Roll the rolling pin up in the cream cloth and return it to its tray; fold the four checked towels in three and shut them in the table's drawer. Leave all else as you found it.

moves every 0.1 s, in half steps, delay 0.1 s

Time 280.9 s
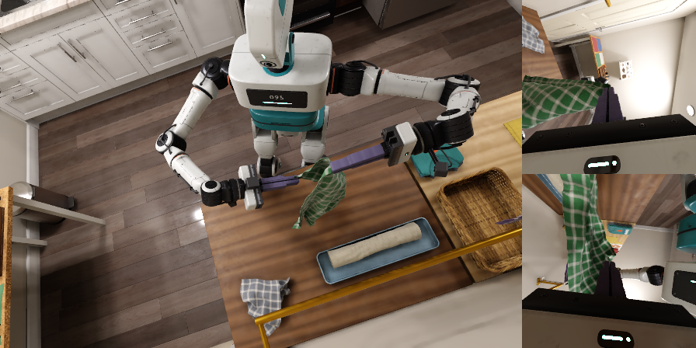C569 R500710315592531523476499597002e388712352 L520658304405521477480402495002e618689370

hold
hold
hold
hold
R489492490491510508500e483472507 L493502489500494500500
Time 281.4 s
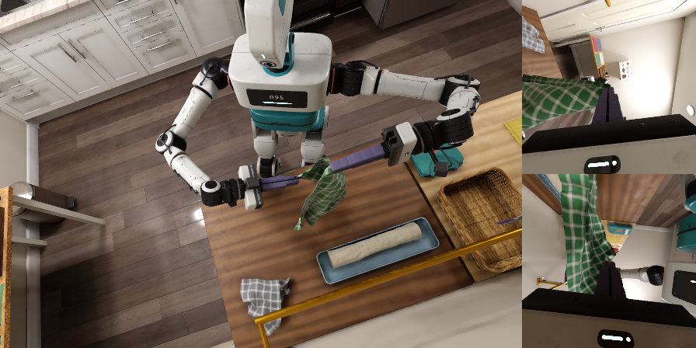C569 R500710315592531523476499597002e388712352 L520658304405521477480402495002e618689370

R479482480482520517500 L488504479500486500500
R474478478478522522500 L485504476500482500500
R474478476478522520500 L488502475498480499500
R473478474478522520500 L488504473498482499500e501492504
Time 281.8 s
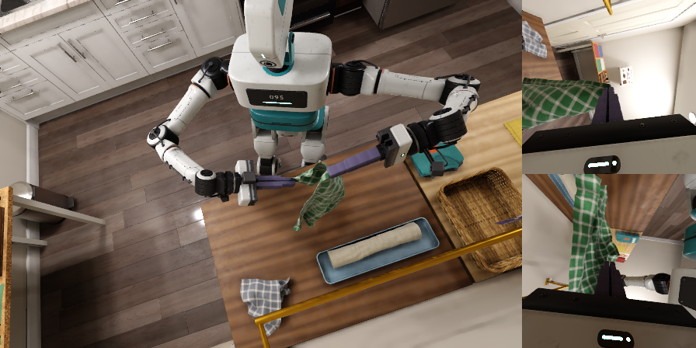C569 R495706311590544506489510599002e382701355 L517659300408521467481402493002e618688370

R472478476478524520500 L488504475500482500500e499488504
R472478478478524520500 L488502475499482502500
R470478477478522520500 L487504476499482502500
R470476475480522521500 L488504475500482500500
